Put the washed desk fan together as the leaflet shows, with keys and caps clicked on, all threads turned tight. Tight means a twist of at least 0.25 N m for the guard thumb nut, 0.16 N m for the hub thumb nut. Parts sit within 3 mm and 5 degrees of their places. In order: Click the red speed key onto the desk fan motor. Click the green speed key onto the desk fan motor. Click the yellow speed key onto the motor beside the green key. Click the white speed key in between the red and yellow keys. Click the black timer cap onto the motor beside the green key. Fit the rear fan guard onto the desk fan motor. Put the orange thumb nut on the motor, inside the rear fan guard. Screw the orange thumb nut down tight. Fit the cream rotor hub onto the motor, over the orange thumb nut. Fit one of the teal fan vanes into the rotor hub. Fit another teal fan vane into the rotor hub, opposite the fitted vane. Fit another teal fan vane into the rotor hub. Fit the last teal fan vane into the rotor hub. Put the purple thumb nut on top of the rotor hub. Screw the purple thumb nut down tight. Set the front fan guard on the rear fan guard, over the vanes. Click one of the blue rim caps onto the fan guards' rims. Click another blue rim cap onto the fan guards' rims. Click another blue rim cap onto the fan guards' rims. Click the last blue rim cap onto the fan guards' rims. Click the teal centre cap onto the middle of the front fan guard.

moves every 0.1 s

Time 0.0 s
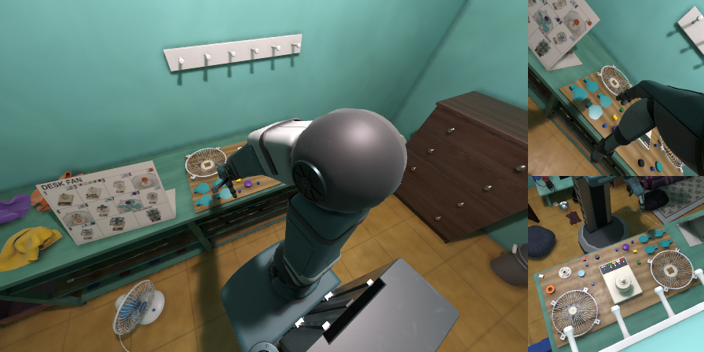C550 R464641357499600499445500583096t515488623i521606624m504606625e520530281

hold
R500497500
R500491500e500491500
R500482500e500482500
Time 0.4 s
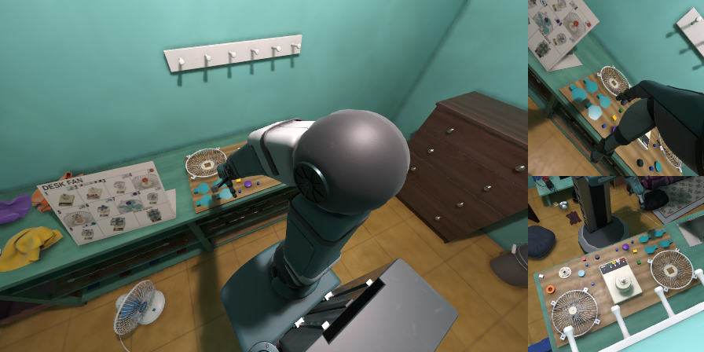C550 R464640357499600499445500583096t515488623i521606624m504606625e521531281

R500475500e501477499
R500474500e502478497
R500476500e501479498
R500479500e500479500
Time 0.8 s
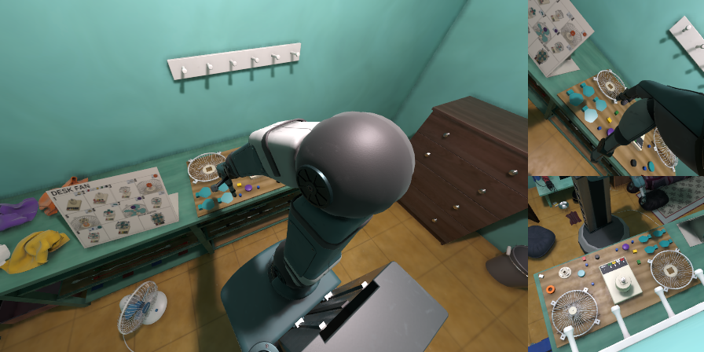C550 R464639357499600500445500583096t515488623i521606624m504606625e521531280

R500480500e499479501
R500484500e497479504
R500491500e497484505
hold
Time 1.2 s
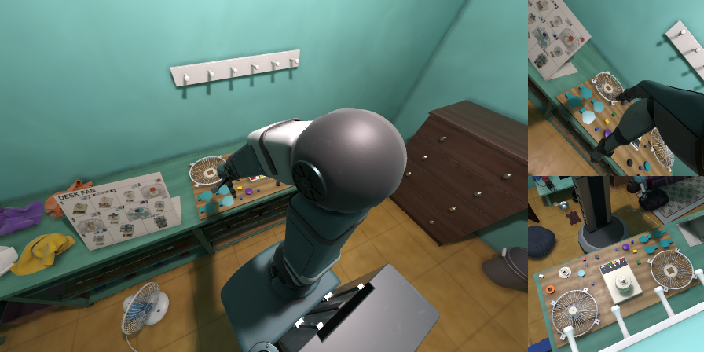C550 R464641357499600499445500583096t515488623i521606624m504606625e520530281

hold
hold
hold
hold
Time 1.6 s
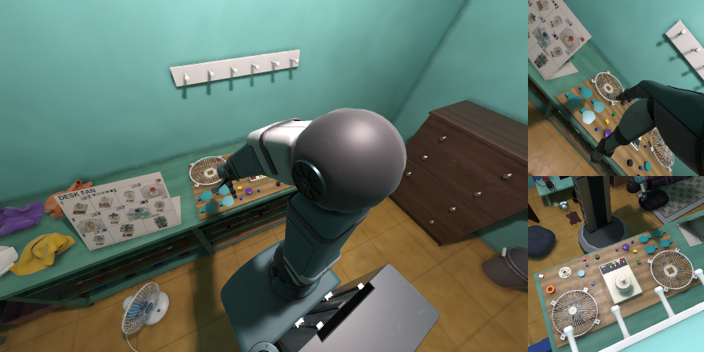C550 R464641357499600499445500583096t515488623i521606624m504606625e520530281

B500500496
B500500487
B500500474
R501500501 B500500462
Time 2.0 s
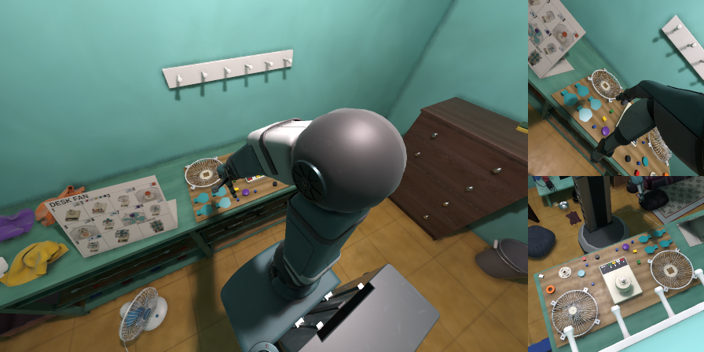C550 R464641357499600499445500583096t515488623i521606624m504606625e520530281

B500500452
B500500443
B500500435
B500500429
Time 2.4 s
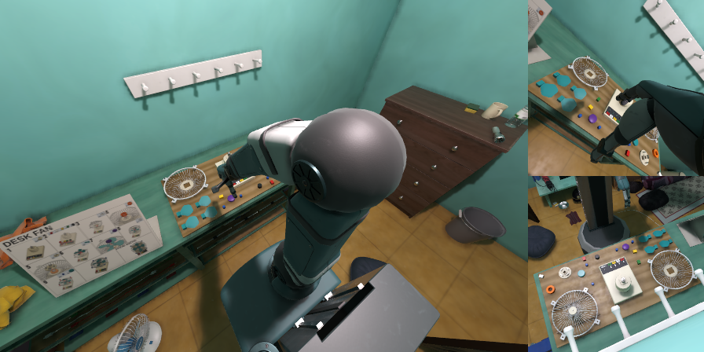C550 R464641357500600499445500583096t515488623i521606624m504606625e520530281

R501500501 B500500424
B500500420
B500500418
B500500418
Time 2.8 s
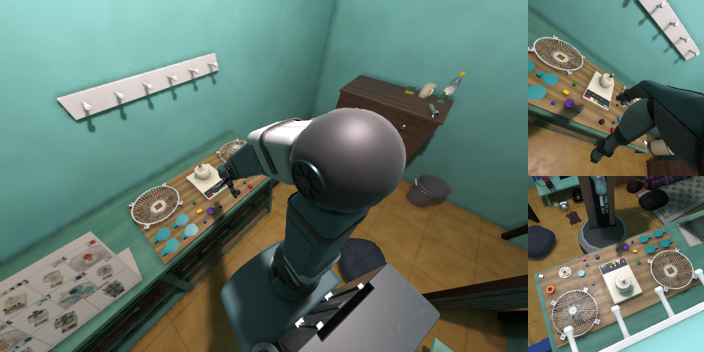C550 R464641357500600500445500583096t515488623i521606624m504606625e520530281

B500500419
B500500423
B500500428
B500500435
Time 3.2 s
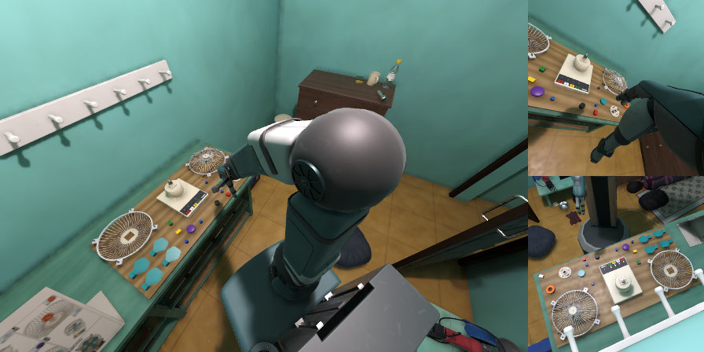C550 R464641357500600499445500583096t515488623i521606624m504606625e520530281

B500500443
B500500452
R500500499 B500500462
B500500473
